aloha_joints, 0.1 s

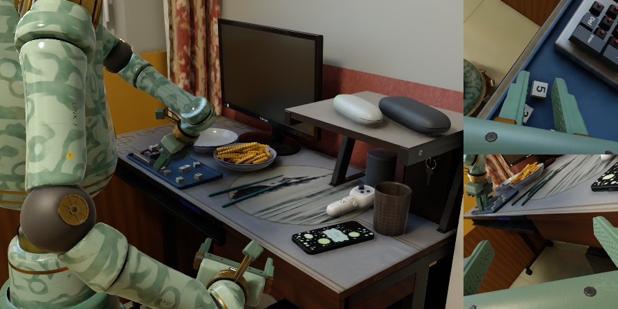R joints -13 37 -12 73 -57 75 -136, 317 -267 48, 50 86 -10, 82 -51 -27, 110. L joints 48 35 -84 85 103 -133 51, 328 301 26, -37 49 -79, 80 60 -1, 26. Torso joints 386. Base. Camera -30 -1086 579, 36 87 -35, 92 -38 -1
[0.845, 0.612, -1.463, 1.477, 1.799, -2.317, 0.884, 0.24, -0.222, 0.649, -0.218, 1.278, -0.992, 1.308, -2.368, 1.00, 0.386, 0.000, 0.000, 0.000]

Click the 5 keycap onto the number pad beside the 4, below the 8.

[0.846, 0.613, -1.463, 1.478, 1.802, -2.319, 0.885, 0.00, -0.222, 0.649, -0.218, 1.278, -0.992, 1.308, -2.368, 1.00, 0.386, 0.000, 0.000, -0.001]
